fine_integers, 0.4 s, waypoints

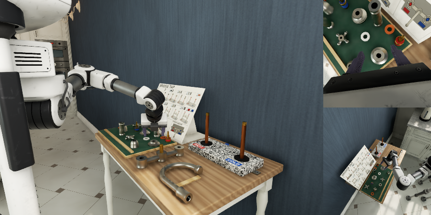R 684 -61 68, 46 36 -81, 61 -79 -1, 72. Base. Camera -14 -577 372, 81 55 -20, 56 -83 -1
68407,-6096,6773,-26581,-9056,-8538,7173,0,0,0

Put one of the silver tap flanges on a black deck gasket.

68227,-6113,2771,-26416,-9101,-8611,7173,-5,2,-1
